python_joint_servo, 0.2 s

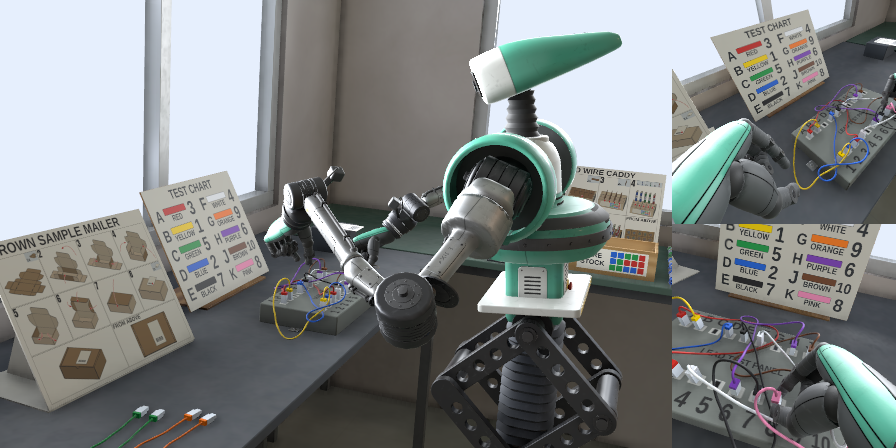R joints 71 86 -94 124 51 -26 70, 436 -236 75, 1 47 -88, 100 -7 -3, 2, tips 14 34 125, 16 57 126, 7 45 64, -10 43 57, -22 41 52. L joints 25 50 -14 124 74 -72 27, 437 135 200, -18 -45 -87, -93 38 -1, 9, tips 15 -30 124, 15 -64 125, 6 -44 74, -10 -40 66, -21 -39 59. Torso joints 260. Base. Camera -196 1688 635, 33 -92 -21, -93 -35 6
right.servo_j([1.246, 1.498, -1.638, 2.156, 0.898, -0.453, 1.225])
right.gripper.move(0.002)
right.move_thumb(0.014, 0.034, 0.125)
right.move_index(0.016, 0.057, 0.126)
right.move_middle(0.007, 0.045, 0.064)
right.move_ring(-0.010, 0.043, 0.057)
right.move_little(-0.022, 0.041, 0.052)
left.servo_j([0.430, 0.874, -0.240, 2.163, 1.284, -1.259, 0.473])
left.gripper.move(0.009)
left.move_thumb(0.015, -0.030, 0.124)
left.move_index(0.015, -0.064, 0.125)
left.move_middle(0.006, -0.044, 0.074)
left.move_ring(-0.010, -0.040, 0.066)
left.move_little(-0.021, -0.039, 0.059)
torso.move(0.260)
base.move(0.000, 0.000, 0.000)

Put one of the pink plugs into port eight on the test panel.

right.servo_j([1.245, 1.500, -1.638, 2.156, 0.899, -0.451, 1.225])
right.gripper.move(0.000)
right.move_thumb(0.015, 0.043, 0.122)
right.move_index(0.018, 0.048, 0.123)
right.move_middle(0.007, 0.045, 0.065)
right.move_ring(-0.011, 0.042, 0.057)
left.move_middle(0.006, -0.043, 0.074)
